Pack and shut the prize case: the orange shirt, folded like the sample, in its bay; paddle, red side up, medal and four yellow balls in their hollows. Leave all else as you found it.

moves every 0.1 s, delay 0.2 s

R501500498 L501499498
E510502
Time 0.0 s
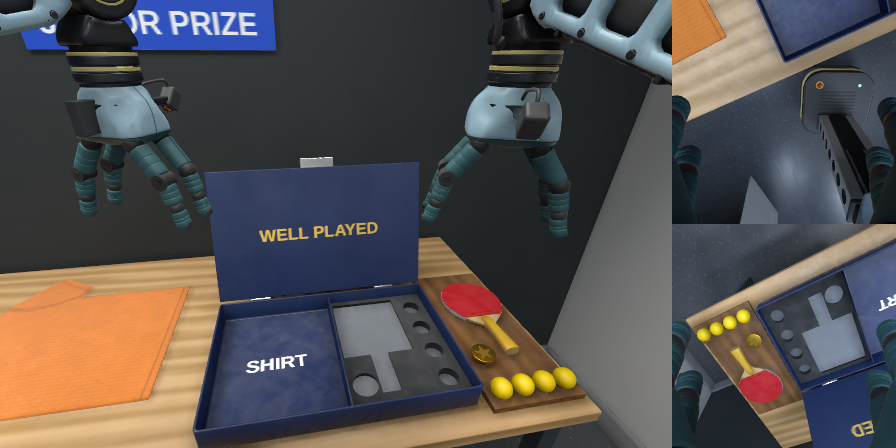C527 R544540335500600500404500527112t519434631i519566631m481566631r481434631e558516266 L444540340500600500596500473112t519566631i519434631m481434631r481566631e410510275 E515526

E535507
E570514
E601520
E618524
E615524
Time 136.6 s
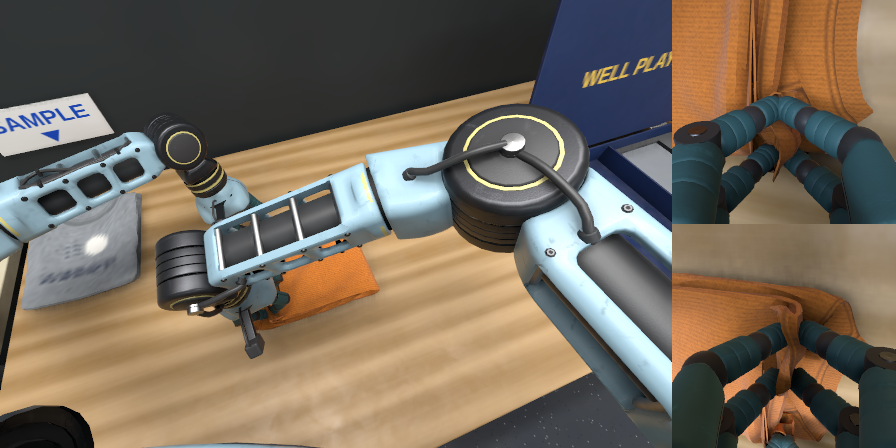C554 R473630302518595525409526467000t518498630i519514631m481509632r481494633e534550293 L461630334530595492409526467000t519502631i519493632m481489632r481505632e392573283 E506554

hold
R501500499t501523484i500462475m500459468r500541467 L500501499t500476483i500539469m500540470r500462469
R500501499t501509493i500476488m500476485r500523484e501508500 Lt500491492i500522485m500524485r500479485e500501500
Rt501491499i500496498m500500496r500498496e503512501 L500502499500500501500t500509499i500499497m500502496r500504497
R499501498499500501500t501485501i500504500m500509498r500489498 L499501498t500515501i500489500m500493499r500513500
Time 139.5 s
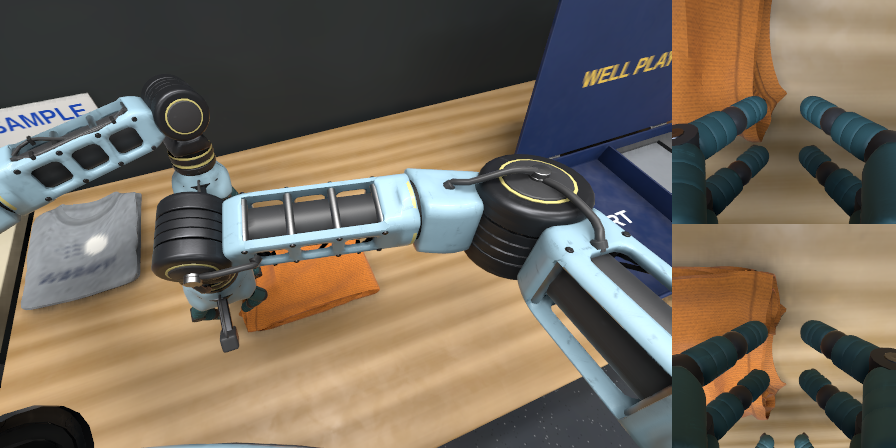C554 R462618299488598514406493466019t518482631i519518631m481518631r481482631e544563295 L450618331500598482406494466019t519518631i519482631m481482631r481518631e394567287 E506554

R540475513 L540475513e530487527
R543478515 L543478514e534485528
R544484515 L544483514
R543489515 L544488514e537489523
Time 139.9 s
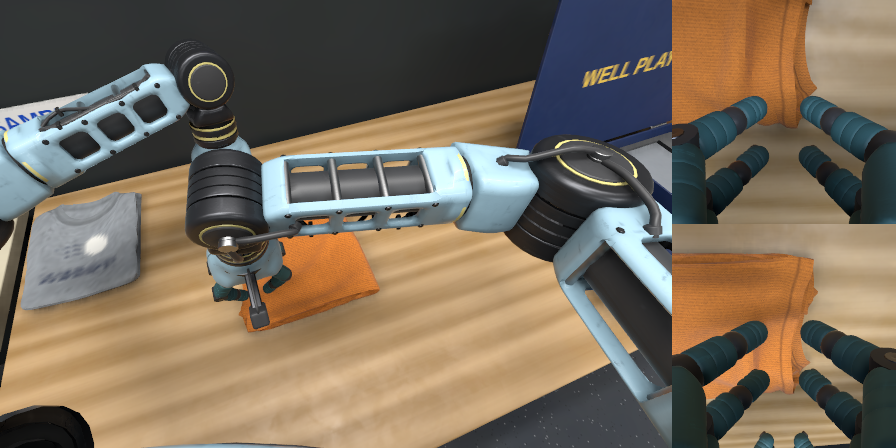C555 R474608303487598514406493466019t518482631i519518631m481518631r481482631e557558297 L462608335500598481406493466019t519518631i519482631m481482631r481518631e404564297 E506554

R542494514 L542493514e536488520
R541497514 L540496513e538489519
R540499513 L540499513e538492516
R541500513 L540500513
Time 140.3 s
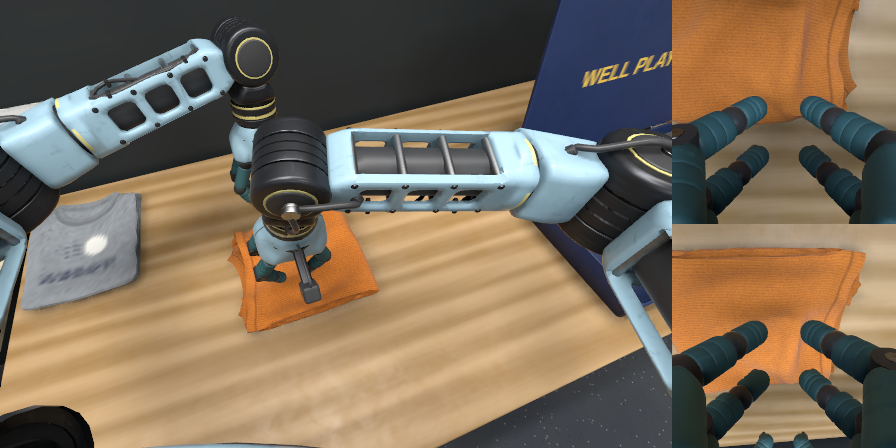C555 R485605308487598514406493466019t518482631i519518631m481518631r481482631e567558297 L474606340499598481406493466019t519518631i519482631m481482631r481518631e413561302 E506554

R541502513 L540501513
R541503513 L540503513
R537505512 L537504512
R532505511 L532505510
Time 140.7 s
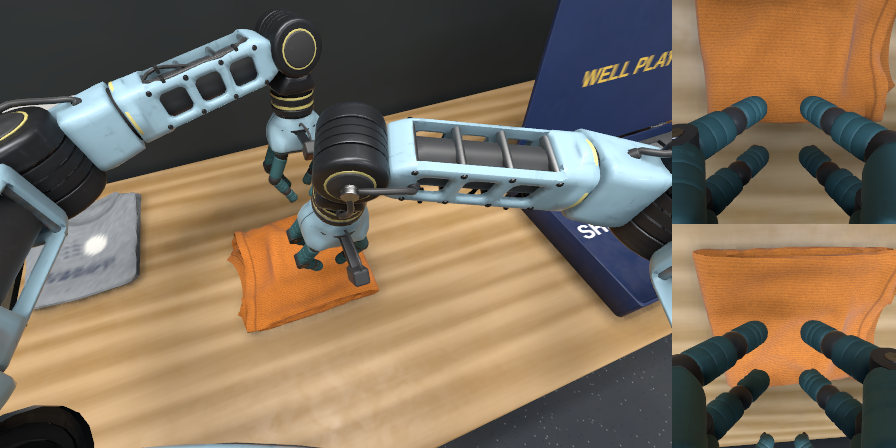C555 R498606312487598514406493466019t518482631i519518631m481518631r481482631e579558294 L486606344499598481406493466019t519518631i519482631m481482631r481518631e425559307 E506554

R524505508 L525504508
R518503506 L518504505
R511502503 L511502503
hold
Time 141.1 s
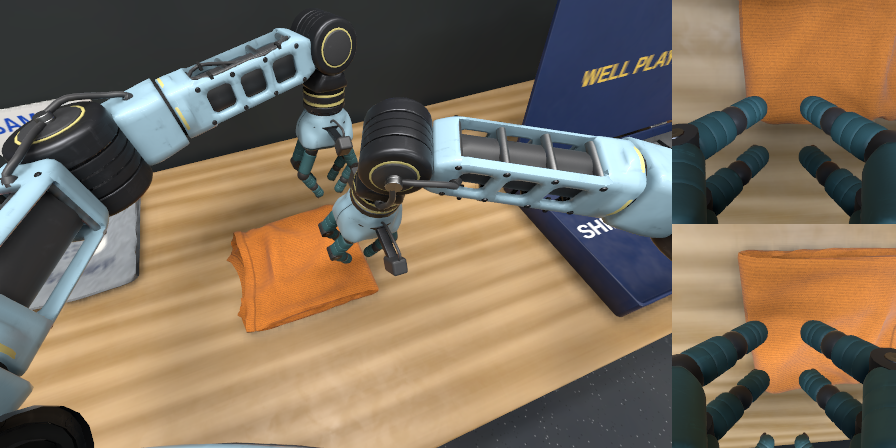C555 R508607316487598514406493466019t518482631i519518631m481518631r481482631e589559290 L497607348499598481406493466019t519518631i519482631m481482631r481518631e439559309 E506554

hold
hold
hold
hold
hold
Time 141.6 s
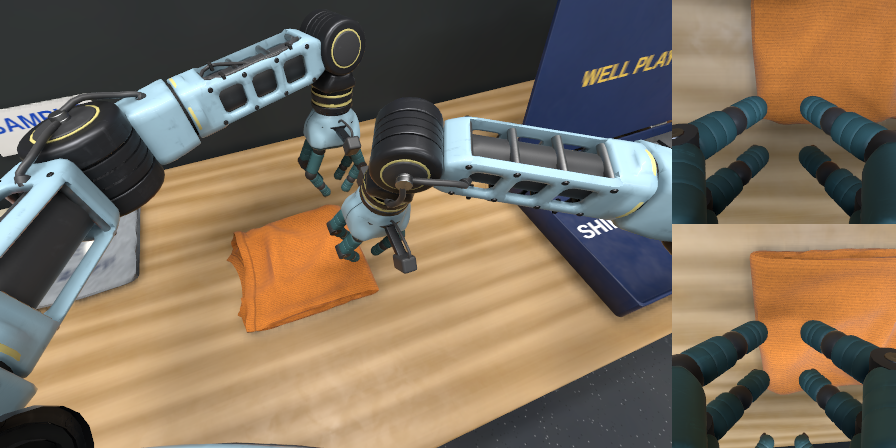C555 R510608317488598514406493466019t518482631i519518631m481518631r481482631e590559290 L498608349500598481406493466019t519518631i519482631m481482631r481518631e440559309 E506554

R498499499 L498500499
hold
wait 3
R501502499500500501500t500494500i500505500m500505500r500495500 L501502498500500501500t500506500i500495500m500495500r500505500
R502506500t500492500i500508500m500508500r500492500 L502505498t500508500i500492500m500492500r500508500
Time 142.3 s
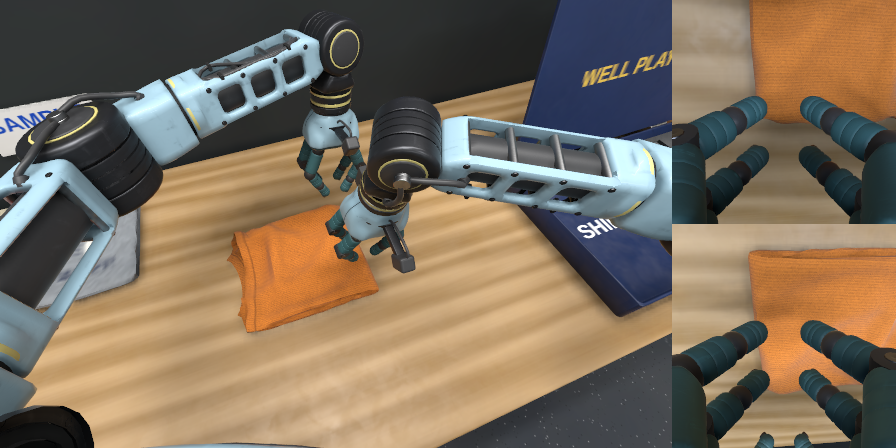C555 R510608317488598514406493466019t518482631i519518631m481518631r481482631e590559290 L498608349500598481406493466019t519518631i519482631m481482631r481518631e440559309 E506554

R504511501499500502500 L504511499499500502500
R506515501499500503500 L506515499499500503500
R507518502498500504500 L507519499499500504500
R507521501499500504500 L508520499499500504500
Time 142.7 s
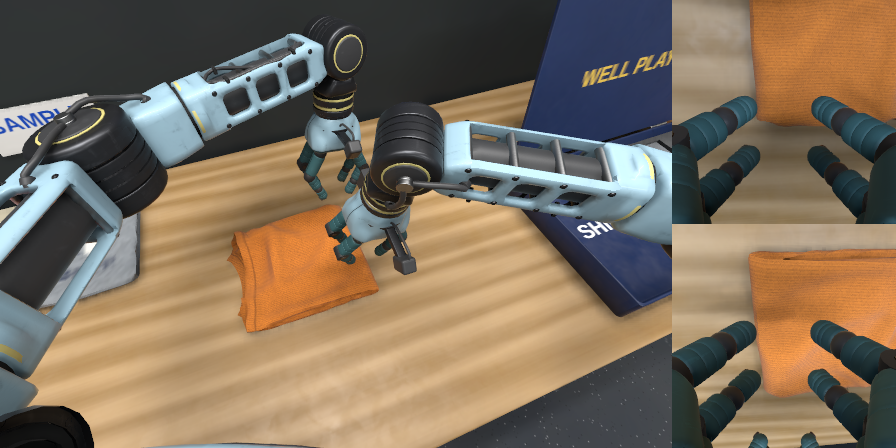C555 R510610317486598514406492466034t518475631i519525631m481525631r481475631e591560289 L499610349498598481406492466034t519525631i519475631m481475631r481525631e441559309 E506554

R506521501499500504500 L507521499499500504500
R505522501499500504500 L505521499499500504500
R503521501499500504500 L504521499499500504500
R503522500499500504500 L502522499499500504500
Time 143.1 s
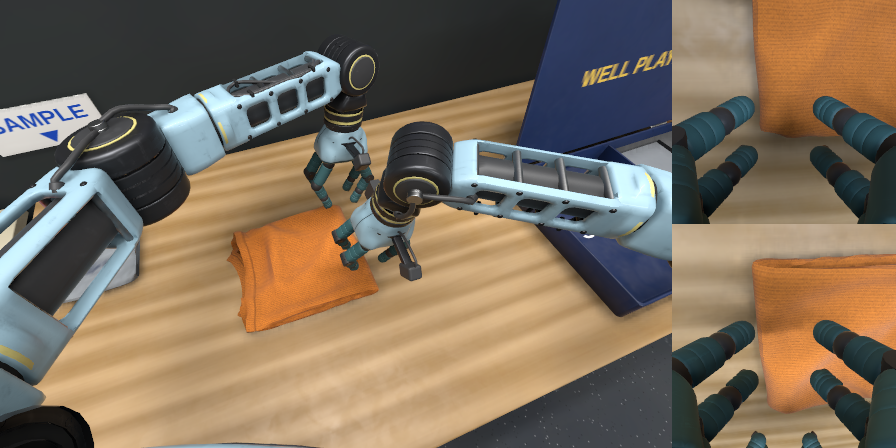C555 R512617318482598512407486466035t518474631i519526631m481526631r481474631e595564286 L501617349493597479407486466035t519525631i519474631m481474631r481526631e448562308 E506554

R502522499499500503500 L501522499
R501522499 L500522498500500502500
R500521499499500502500 L500521498
R499520499 L500520498500500501500
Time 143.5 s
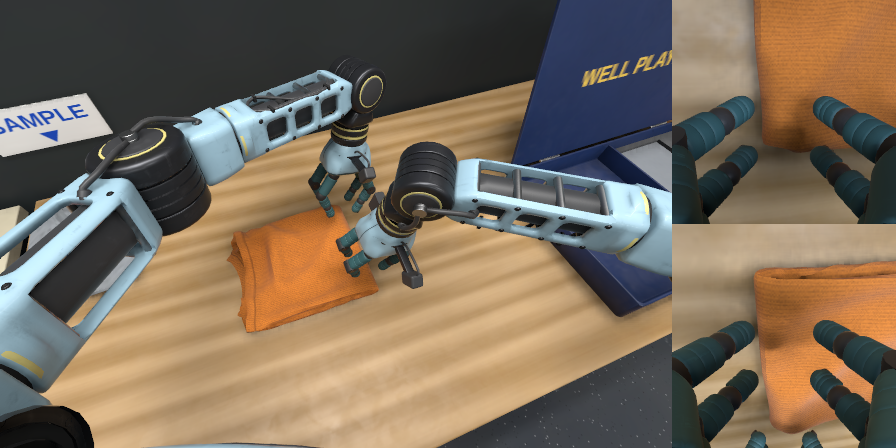C555 R513624318478597511407483466035t518474631i519526631m481526631r481474631e596567284 L502624349490597478408482466035t519525631i519474631m481474631r481526631e452564307 E506554

R499516499 L499516499500500501500
R500513499 L499512499
R500510499 L499510499
R500509499 L500509499
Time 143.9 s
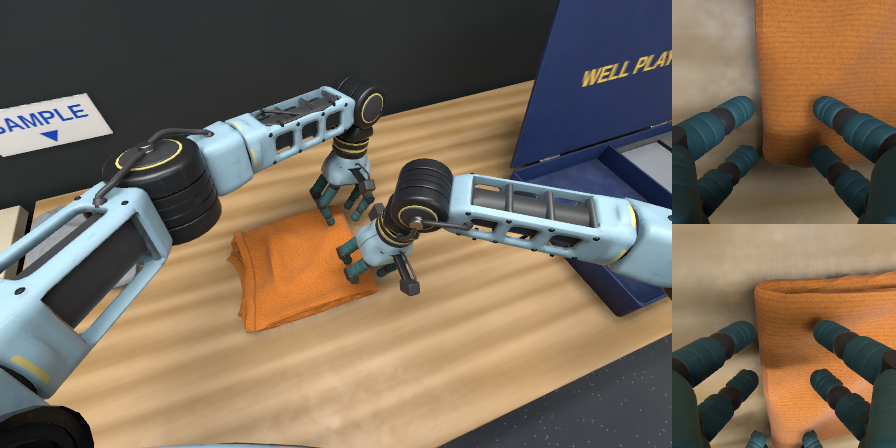C555 R513630318477597510408481466035t518474631i519526631m481526631r481474631e596571283 L502631349488597477408481466035t519525631i519474631m481474631r481526631e456567306 E506554

R499507499 L499507499
R499506499 L499505499
R499504499 L499504498
R500503499
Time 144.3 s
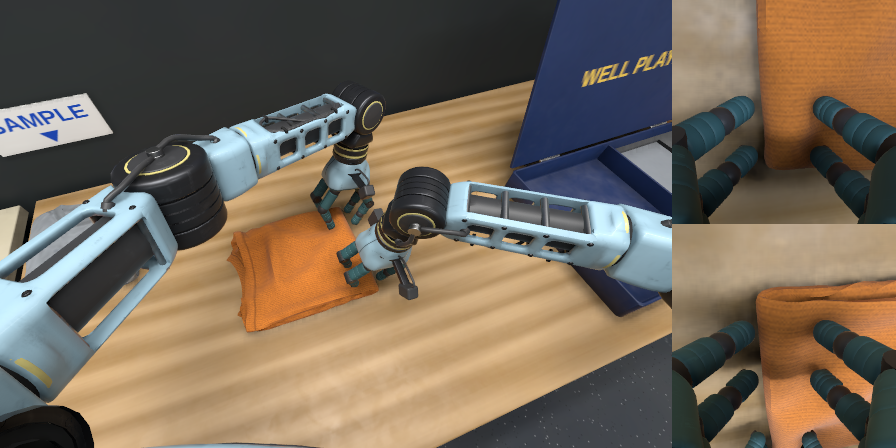C555 R513633318477597510408481466035t518474631i519526631m481526631r481474631e596572283 L502633349488597477408481466035t519526631i519474631m481474631r481526631e457568306 E506554

hold
hold
L499500499r500499500
hold
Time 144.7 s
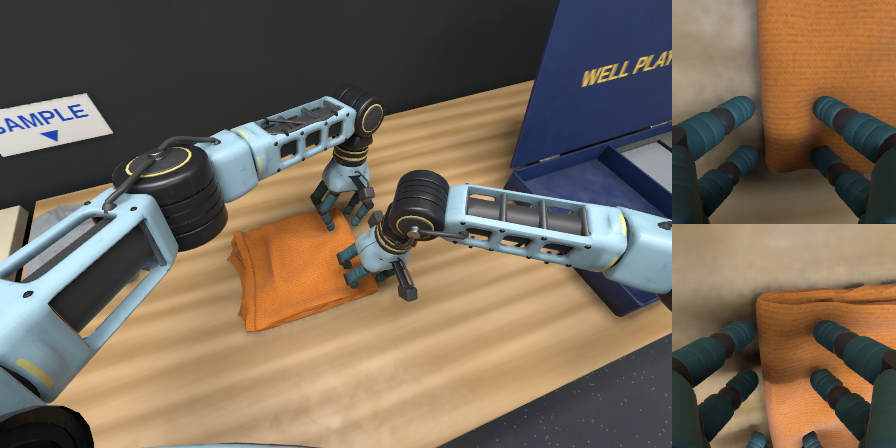C555 R513634318477597510408481466035t518474631i519526631m481526631r481474631e596572283 L502634349488597477408481466035t519526631i519474631m481474631r481526631e457568306 E506554

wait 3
R498500499500500502500t500506500i500495500m500495500r500505500 L498500498500500501500t500494500i500506500m500505500r500495500
R497500499499500503500 L498501498499500503500
R497501498499500504500t500506500i500495500m500495500r500505500 L497501498499500504500t500494500i500506500r500495500
R497500498499500504500t500506500i500495500m500495500r500505500 L497500498498500504500t500494500i500506500m500505500r500495500
R497500498499500504500t500506500i500495500m500495500r500505500 L496500498499500504500t500494500i500506500r500495500
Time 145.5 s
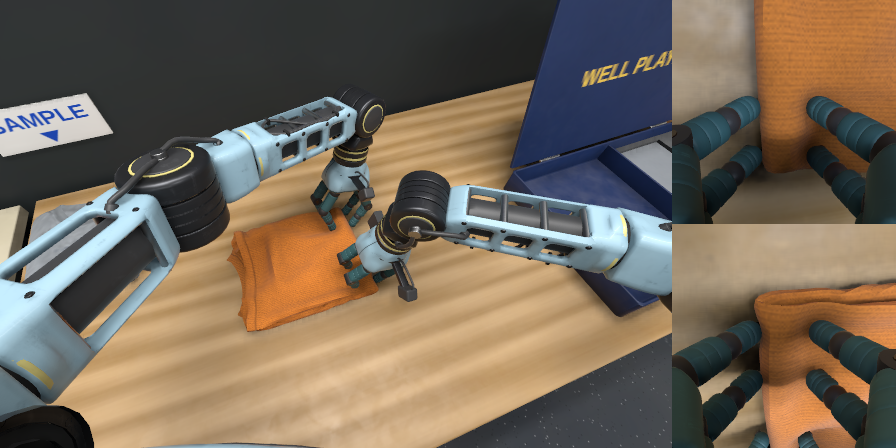C554 R513634318475596509408479467027t518479631i519523631m481522631r481478631e596573283 L502634349487596477408479466026t519521631i519478631m481478631r481523631e457568305 E506554

R497500498499500504500t500506500i500495500m500495500r500505500 L496500497499500504500t500494500i500506500m500504501r500495500
R496500498499500504500t500506500i500494500m500495500r500505500 L496500497499500504500t500494500i500506500m500504501r500494500
R497500498499500504500t500506500i500494500m500495500r500505500 L496500497498500504500t500494499i500506499m500505500
R496500498499500504500t500507499i500494499m500495500r500505500 L496501497498500503500t500493500i500506500m500506500r500494500
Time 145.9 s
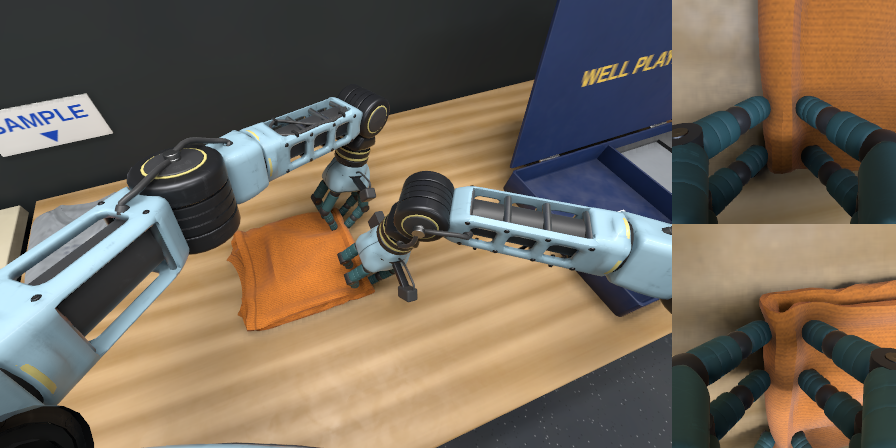C554 R512634318470595508409474467015t518487632i519518632m481516631r481484631e597574282 L501634348482595475409474467012t519513632i519485632m481482631r481519631e461568305 E506554

R497500499498500504500t500507499i500493499m500495500r500505500 L496501497498500503500t500494499i500506499m500506499r500494499
R496500499t500507499i500493499m500494500r500506500 L495501497499500504500t500494499i500507499m500506499r500493499
R497500499499500503500t500507499i500493499m500494499r500506499 L495500497499500504500t500493499i500508499m500506500r500493499
R497500498t500502499i500497499m500493499r500507499 Lt500498499i500503499
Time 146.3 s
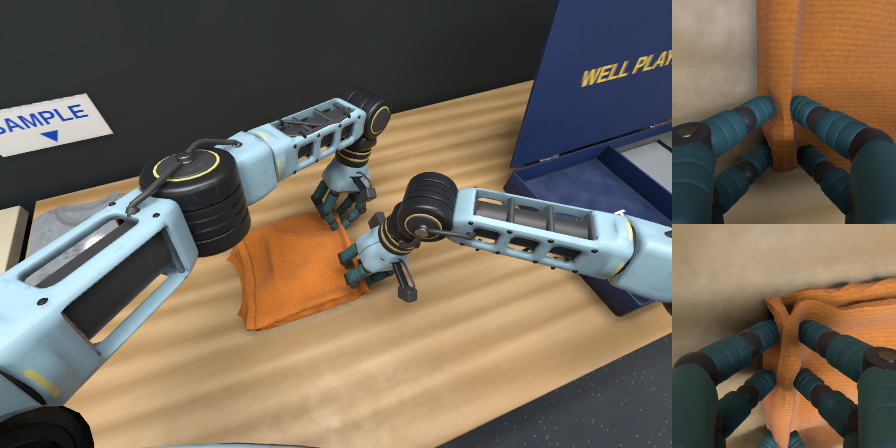C554 R511634317466594506410470467007t518492632i519515632m481513632r481488632e598574281 L500634348478594474410470467005t519509632i519487632m481487631r481515632e465568303 E506554

Rm500493499r500508499 Lm500506499r500498499
R498500499500500501500m500493499 Lt500486494i500522490m500518492r500481492
Rm500495499r500508499 Lt500475487i500536478m500532480r500466480
R499500499t500507497i500489496m500489495r500512495 Lt500469479i500545465m500541467r500457468
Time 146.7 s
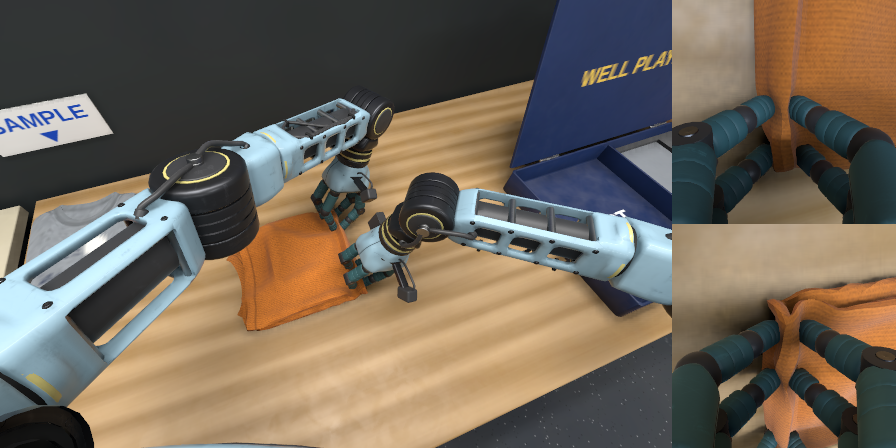C554 R510634317464593506411468468007t518491632i519515632m481510632r481490633e598575280 L499634348476593473411468468005t519508632i519487633m481488632r481515632e467567303 E506554

Rt500519490i500473486m500473484r500528483
Rt500527483i500460473m500460470r500540469 Lt499470479m500539469
Rt500529480i500458468m500457465r500542464
Rr500542464
Ri500459469
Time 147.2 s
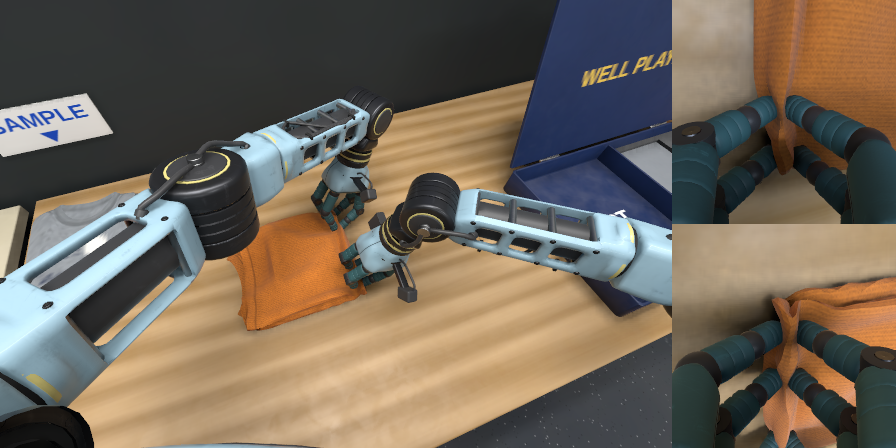C554 R510634317464593506411467468002t519494631i519512631m481509632r481492632e598575280 L499634348476593473411467468000t519506631i519490632m481491631r481511631e467567303 E506554

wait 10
R499497499500500499500 L498497499500500499500
R498493499500500498500 L498493498
R496486498501500497500 L496487498501500497500
R495481498501500496500e495488508 L495481497502500496500e469493513
R494475497502500495500 L493475496502500495500
R493472497502500494500 L492471495502500494500
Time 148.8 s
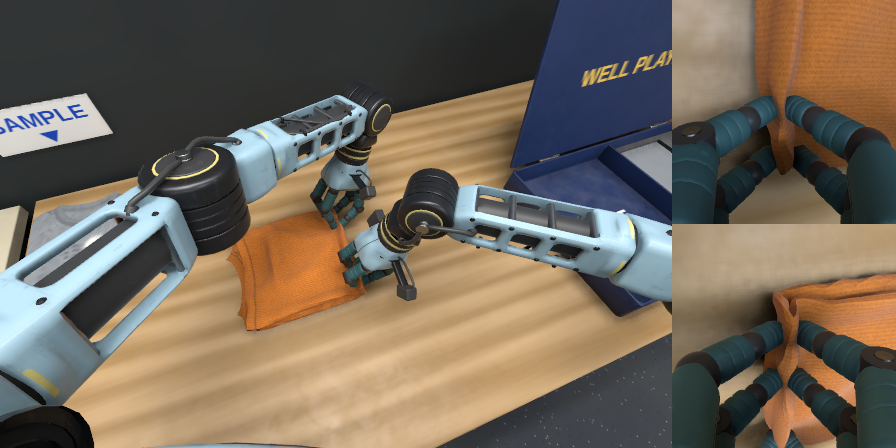C555 R510632317465594506411469468002t519494631i519512631m481509632r481492632e597574281 L499632348477594473411469467000t519506631i519490632m481491631r481511631e464567304 E506554

R492470496502500494500 L490469495501500494500
R491470496502500494500 L490469495501500493500
R490470495502500494500 L490469495501500494500
R490470495502500494500 L490469495502500494500
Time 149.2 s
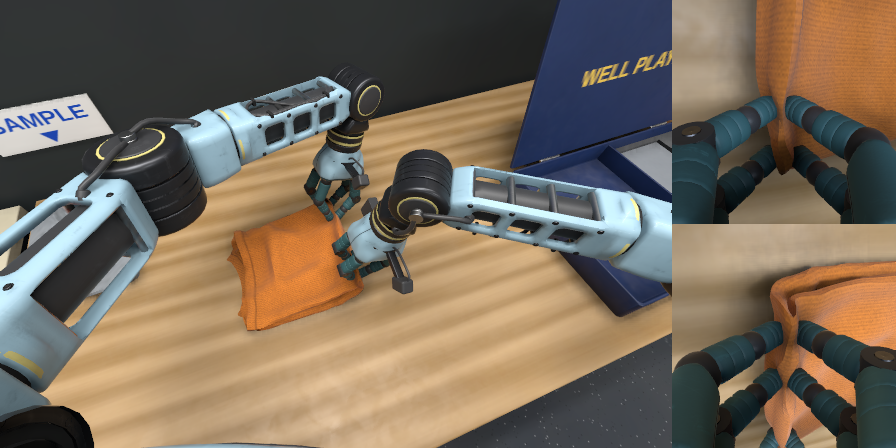C555 R508622316472596508409476467002t518494630i519512631m481509632r481492632e595568285 L496622347484596476409476467000t519506631i519490632m481491631r481511631e449564308 E506554

R489470495502500493500 L489469495502500494500
R489470495502500493500 L488469495502500494500
R488470495502500493500 L488469495502500494500
R488470495503500494500 L487469495502500494500
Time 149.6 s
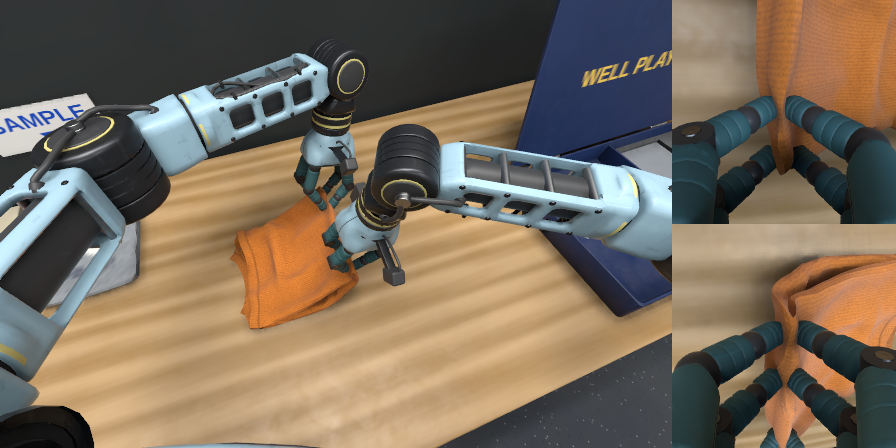C555 R504612315479597511407483467002t519494630i519512631m481509632r481492632e590563289 L493613346490597479407483466000t519506631i519490632m481491631r481511631e439561309 E506554

R487470494503500494500 L487470494501500494500e476490498
R487471494502500494500 L486471494501500494500e477489498
R487473494502500494500 L487473494501500494500r500461470e478490497
R488477494501500495500 L488475494501500495500e480487497
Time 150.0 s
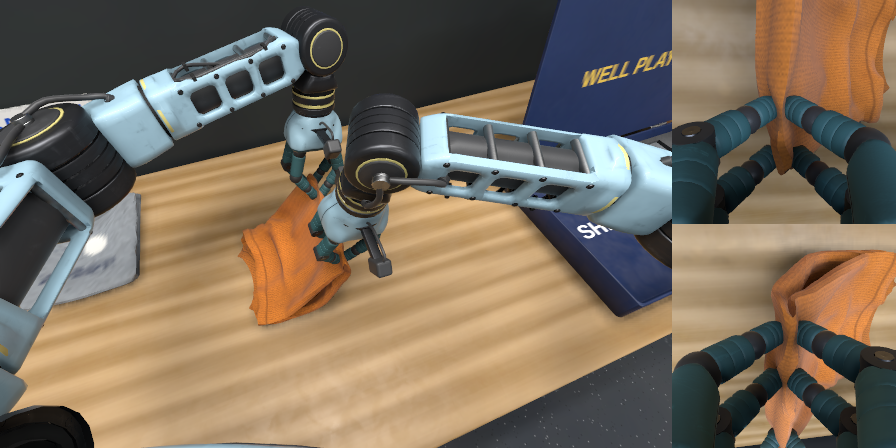C555 R501603314485598514406491466002t519494631i519512631m481509632r481492632e583558293 L489603344497598481407490466000t519506631i519490632m481491631r481511631e431558308 E506554

R490481495501499496500 L490480495501500496500e484489497
R493486496501499497500 L493485496501500497500e488487498
R496491497501500498500 L496491497
Lt499475484i500538473m500533476r500466477
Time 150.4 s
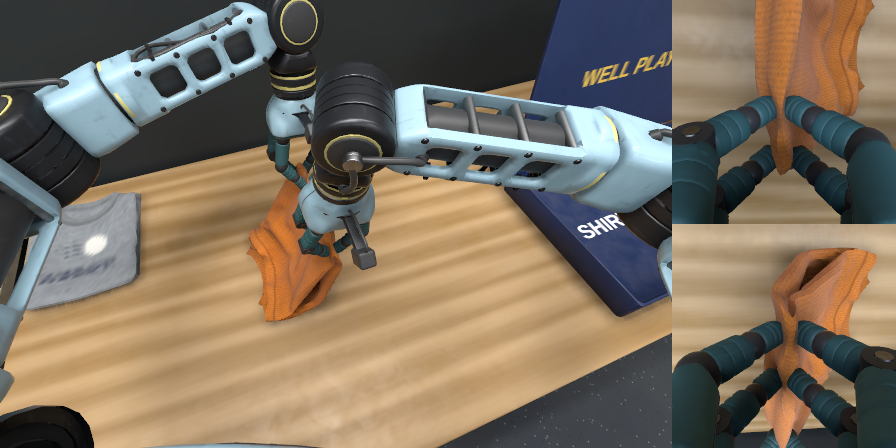C555 R497596312490598515406496466002t519494631i519512631m481509632r481492632e578553295 L486597343502598483406496466000t519506631i519490632m481491631r481510631e425554307 E506554

Lt499480489i500531481m500526484r500474485
Lt499485492i500525487m500520489r500480490
hold
hold
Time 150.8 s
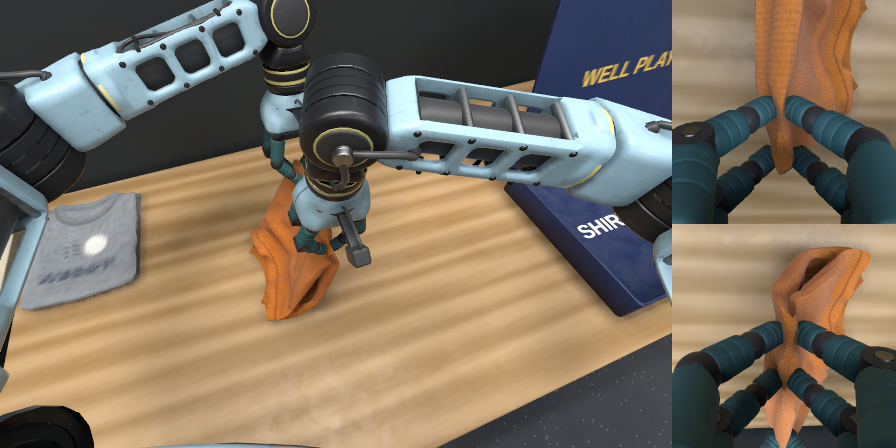C555 R497595312491598515406497466002t519494631i519512631m481509632r481492632e577552295 L486595343502598483406496466001t519506631i519489632m481490631r481511631e423553307 E506554

L500499499
hold
hold
hold
hold
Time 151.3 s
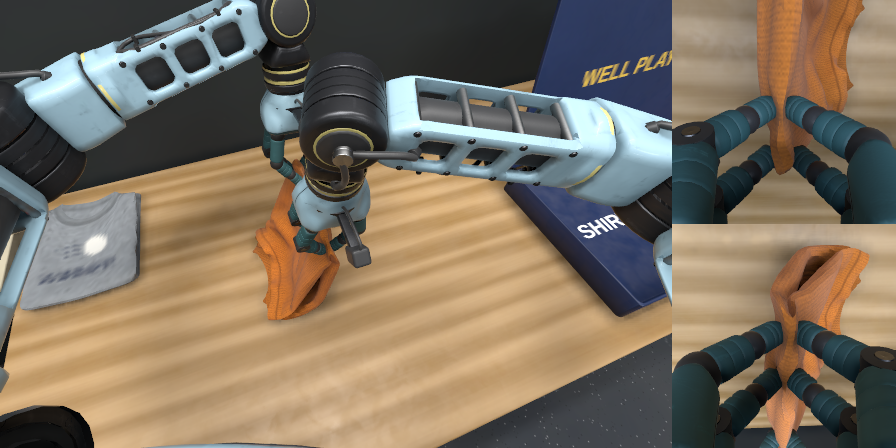C555 R497595312491598515406496466002t519494631i519512631m481509632r481492633e577552295 L485595343502598483406496466001t519506631i519489632m481489631r481511631e423553307 E506554

R501497499e501495500 L501497499
R500492499e501490500 L501491499e502493500
R500485499e500483500 L500484499e501486500
R500477499e500477500 L500477498e501478500
R501471498e500472500 L500471498e501472500
R501465499e500468500 L500465499e501467500
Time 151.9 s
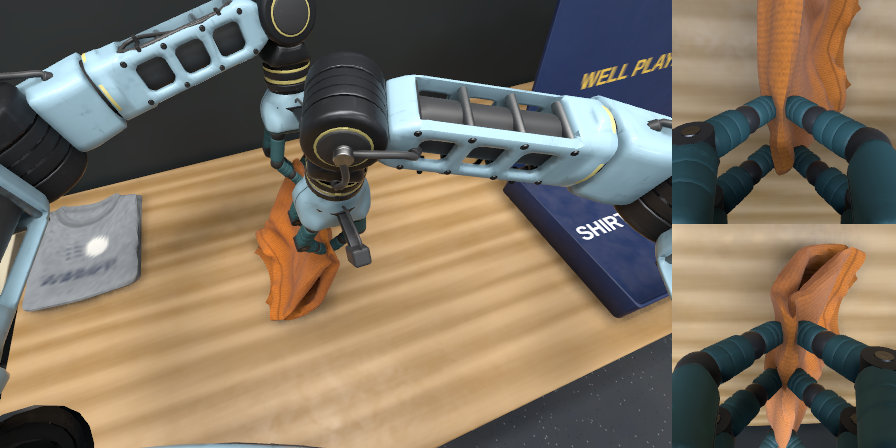C555 R497595312491598515406496466002t519494631i519512631m481509632r481492632e577552295 L486595343503598483406496466001t519506631i519489632m481489631r481511631e424553307 E506554

R501463499e500467500 L500463499e502466501
R500468499e500471500 L500468499e503471501
R500471498e500473500 L501471499e502473500
R500471499e500472500 L501470499e502472500
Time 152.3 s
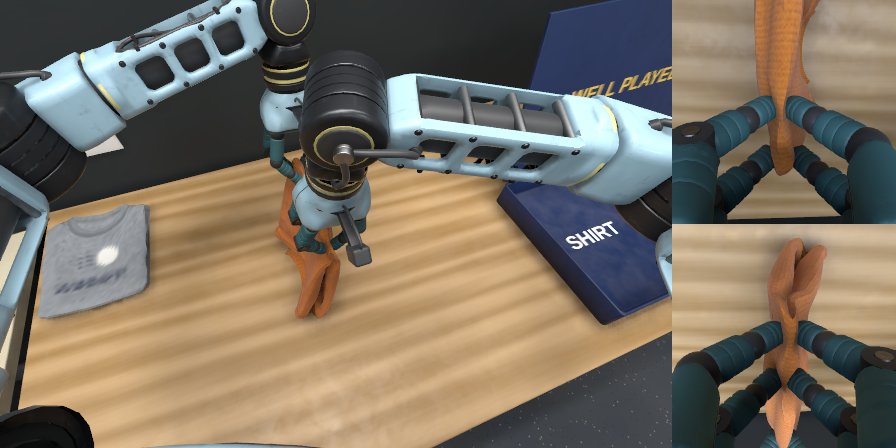C555 R497594312491598515406496466002t519494631i519512631m481509632r481492632e577551295 L485594343503598483406496466001t519506631i519489632m481489631r481511631e423553307 E506554

R500470499e500471500 L501470499e502471500
R500470499e500470500 L500469498e501471500
R500469498e500470500 L500469498e501470500
R501468498e500470500 L500468499e501469500
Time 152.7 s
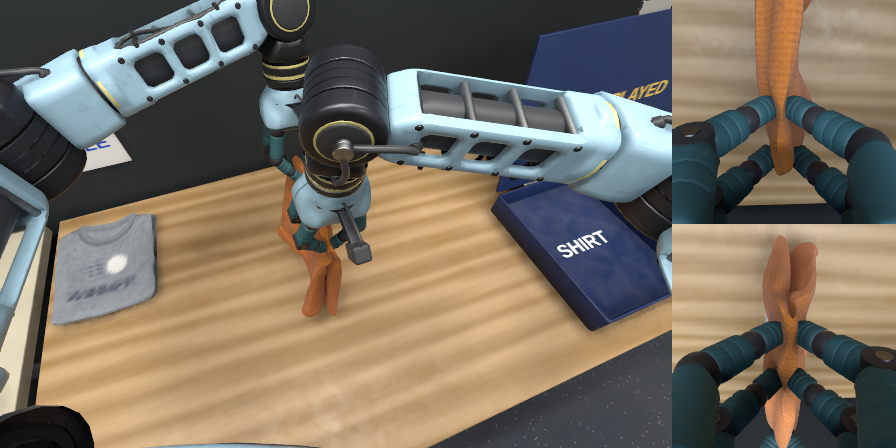C555 R497594312491598515406496466002t519494631i519512631m481509632r481492632e577550295 L486594343502598483406496466001t519506631i519489632m481489631r481511631e424551307 E506554

R501468498e500470500 L500469499e502469500
R501468499e500469500 L500469499e502469500
R500469499e500469500 L500469498e501469500
R500470499e500469500 L500469498e501470500
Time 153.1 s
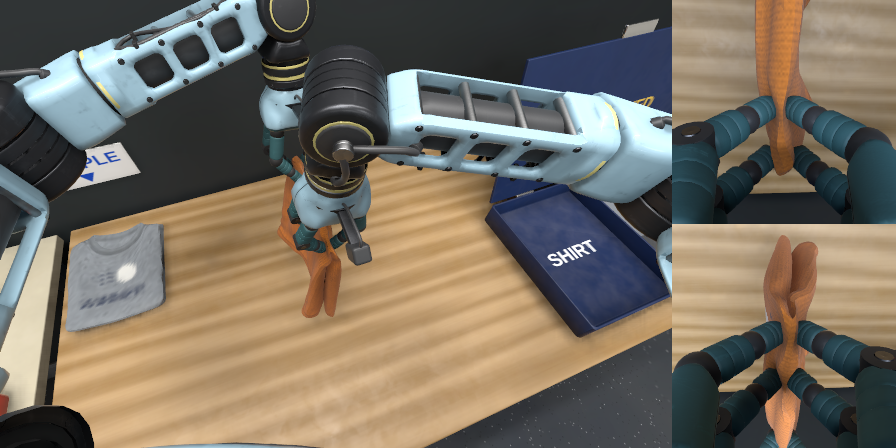C555 R497594312491598515406497466002t519494631i519512631m481509632r481492632e577550295 L486594343503598483406496466001t519506631i519489632m481489631r481511631e424551307 E506554

R500473498e500471500 L501472499e501471500
R500478498e501475500 L501477499e502475500
R501485498 L501485499e501482500
R501492499
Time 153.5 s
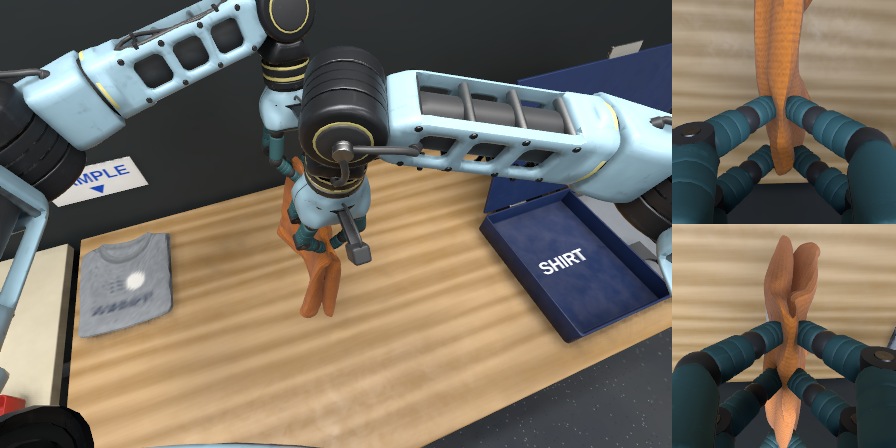C555 R497594312491598515406496466002t519494631i519512631m481509632r481492632e577550295 L486594343503598483406496466001t519506631i519489632m481489631r481511631e424552307 E506554

hold
hold
hold
hold
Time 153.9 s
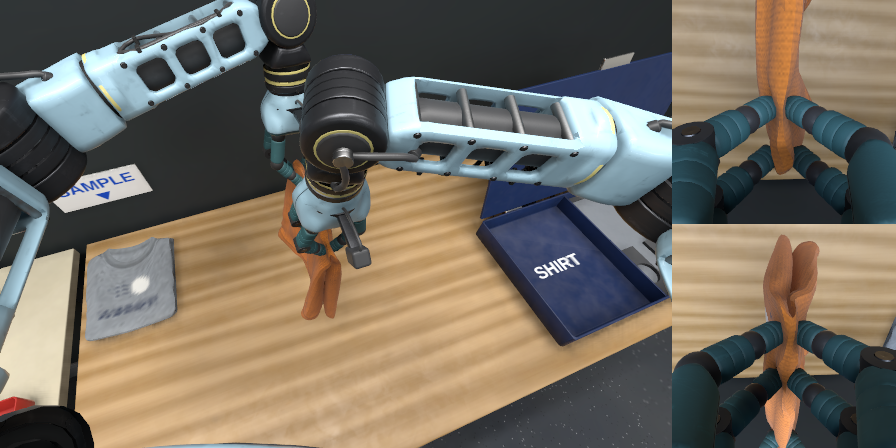C555 R497595312491598515406497466002t519494631i519512631m481509632r481492632e577552295 L486595343502598483406496466001t519506631i519489632m481489631r481511631e423553307 E506554

hold
hold
hold
hold
hold
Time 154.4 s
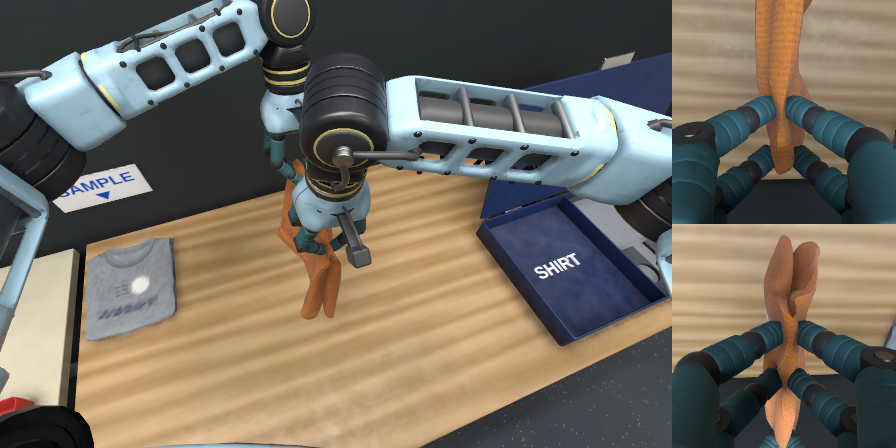C555 R497595312491598515406497466002t519494631i519512631m481509632r481492632e577552295 L486595343502598483406496466001t519506631i519489632m481489631r481511631e424553307 E506554

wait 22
R502499499500498500500 L500499498500499500500
R505500499500496500500 L500499498500497499500
R508500500500493500500 L500499497500493499500
R511500501500491500500 L501499497500490499500
R514499503500487499500 L501499497500487500500
R517499505501485499500 L501499497500485500500
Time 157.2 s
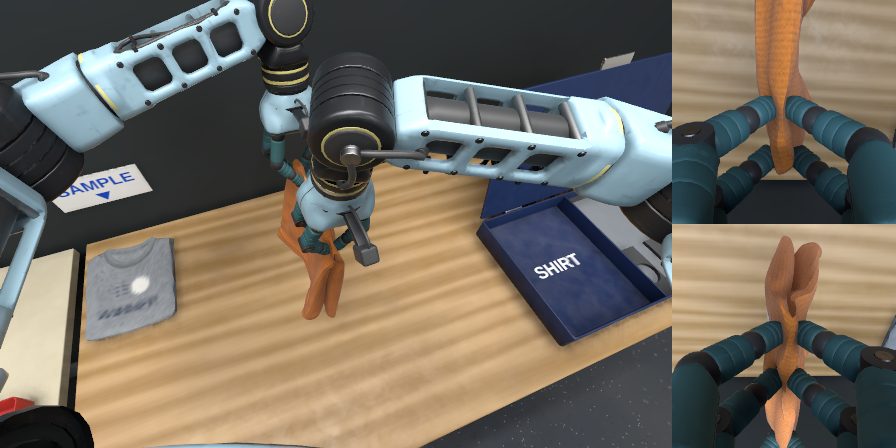C555 R499595312490598515408496460002t519494630i519512631m481509632r481492632e579552294 L486595342504598483408497460001t519506631i519489632m481489631r481511631e423553307 E506554

R519499506501483499500 L501500496500484500500
R520499507501482499500 L502500495501483499500
R520499507500482499500 L502499494501482499500t500484492
R520499507500481499500 L502499494501481499500
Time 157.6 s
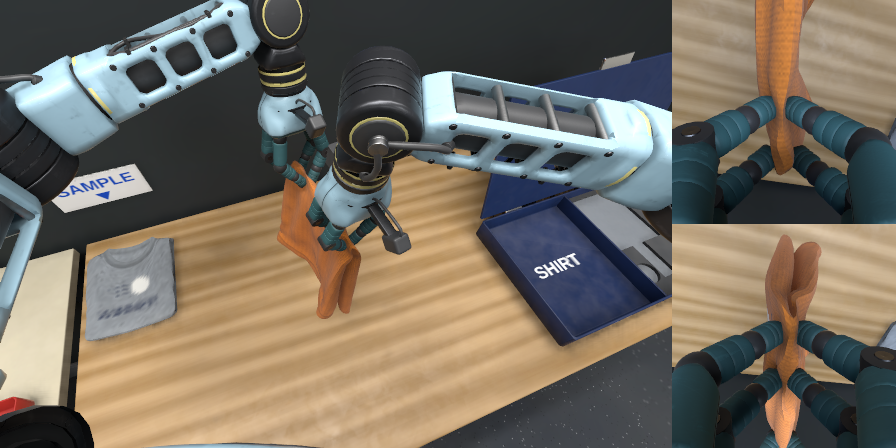C555 R503595314488598513416497447002t519494630i519512631m481509632r481492632e583552293 L486595342507598483415497447001t519506631i519489632m481489631r481511631e421553306 E506554

R519500508500481499500 L502499494500481500500
R519500509501481499500 L503499494500481500500
R518500509501482499500 L504499494500481499500
R518500509501482499500 L504499493500481499500
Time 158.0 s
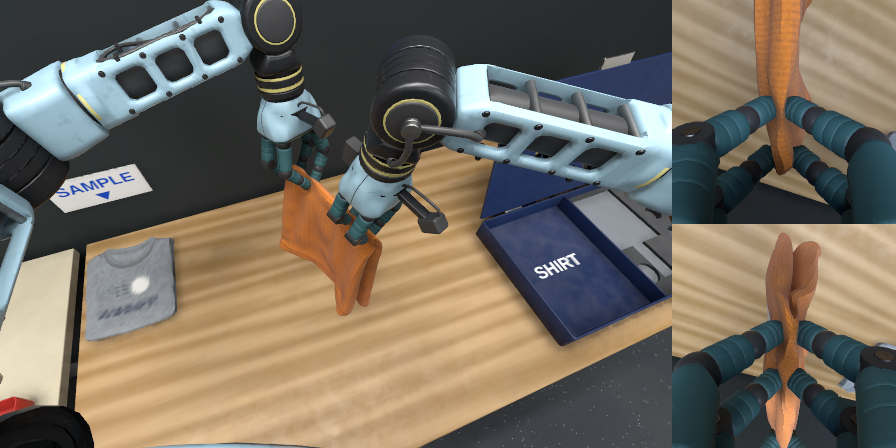C555 R510595317486598511429498430002t519494630i519512631m481509632r481492632e589553291 L487595340510598486428498431001t519506631i519489632m481489631r481511631e419554305 E506554

R518499509500482499500 L504499492500481499500
R517499510500481499500 L505499491501482500500
R517499510501481500500 L505500491501482500500
R516499510501481500500 L505500492501481500500
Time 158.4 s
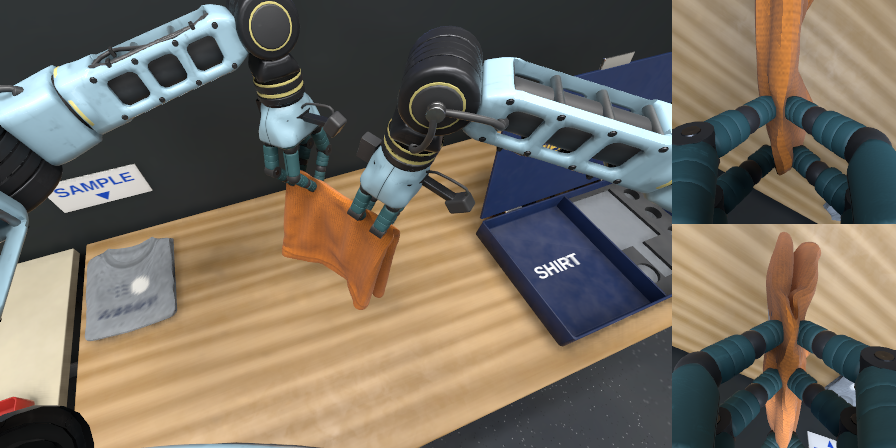C555 R516595321485599508446498416002t519494630i519512631m481509632r481492632e594554288 L488595338514598489446499416001t519506631i519489632m481489631r481511631e416555304 E506554

R516500511501481500500 L506499491500481500500e497497499
R515500511501482499500 L507499491500481499500
R514500511501482499500 L507499491500482500500
R513499510501483499500 L507499491501483500500
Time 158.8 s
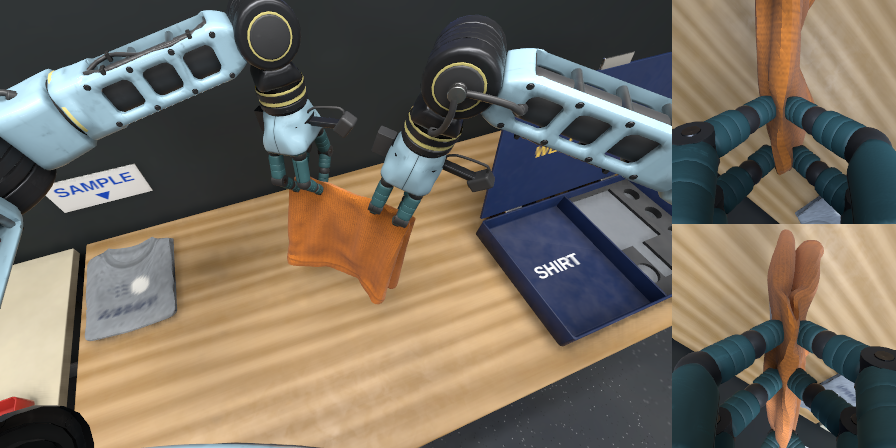C555 R520595324483598505463499407002t520494630i519512631m481509632r481492632e596554287 L490595336516599493463499407001t519506631i519489632m481489631r481511631e415555304 E506554

R511499509501484500500 L506499492501484500500
R510499508501487500500 L506499492501487499500
R507499506501489500500 L505499494500489499500
R505499504501492499500 L504499495500492500500
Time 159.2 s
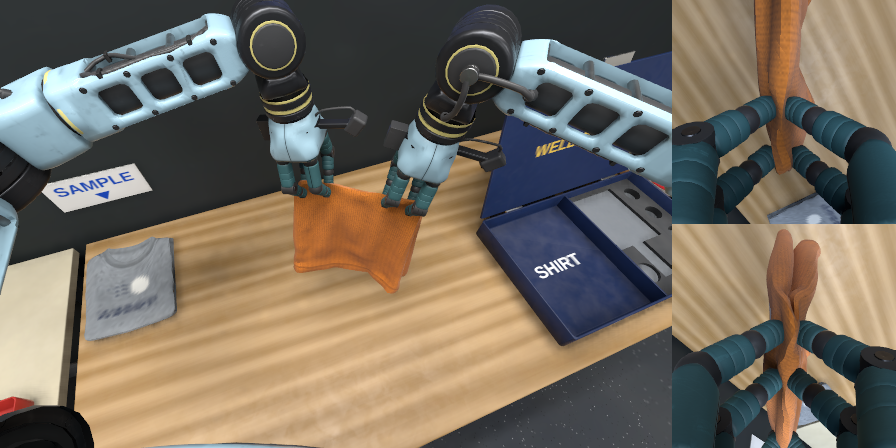C555 R524595328483598503481499402002t520494630i519512631m481509632r481492632e597554286 L492595334517599497481500402001t519506631i519489632m481489631r481511631e415554304 E506554

hold
hold
R501499499500499500500
Lt500481490i500529483m500525486r500476487
